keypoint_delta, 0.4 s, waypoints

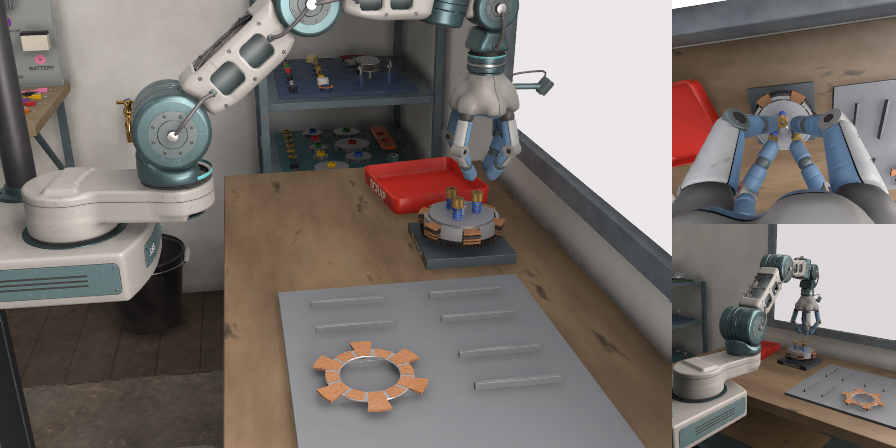R 231 433 1195, 0 100 0, -70 0 -71, 30, tips 0 -24 157, 25 0 157, 0 25 157, -25 0 157. Base. Camera 582, -1 41 91, 100 2 0

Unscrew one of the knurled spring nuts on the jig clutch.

R499512501479499481523499522t500507498i489500496m500489496r511500496 B500500500
